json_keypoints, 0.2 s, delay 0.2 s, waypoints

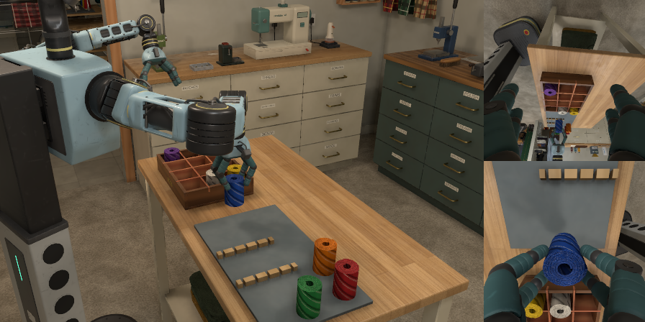R 316 -337 141, 0 0 -100, -92 38 0, 39, tips 19 -27 131, 19 28 131, -19 27 131, -19 -27 131. L 533 235 250, -14 -46 -88, 95 -30 0, 112, tips 19 66 131, 19 -66 131, -19 -66 131, -19 66 131. Base. Camera -504 -1116 748, 66 61 -44, 67 -74 0
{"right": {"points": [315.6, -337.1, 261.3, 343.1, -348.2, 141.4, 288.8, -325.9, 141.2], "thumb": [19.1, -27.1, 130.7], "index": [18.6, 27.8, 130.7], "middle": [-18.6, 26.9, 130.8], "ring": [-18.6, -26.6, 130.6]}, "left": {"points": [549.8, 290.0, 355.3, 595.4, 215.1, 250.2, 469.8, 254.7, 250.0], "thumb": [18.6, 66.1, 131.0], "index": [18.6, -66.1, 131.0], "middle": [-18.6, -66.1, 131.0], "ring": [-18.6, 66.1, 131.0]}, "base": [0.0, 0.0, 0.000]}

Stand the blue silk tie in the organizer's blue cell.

{"right": {"points": [330.2, -323.6, 291.3, 351.3, -332.2, 171.4, 310.2, -314.9, 171.2], "thumb": [18.8, -16.3, 127.9], "index": [18.6, 11.2, 125.9], "middle": [-18.6, 10.3, 125.9], "ring": [-18.6, -11.6, 126.6]}, "left": {"points": [550.3, 289.7, 355.3, 595.8, 214.4, 250.4, 470.5, 255.0, 249.7]}, "base": [-0.1, -0.4, 0.000]}
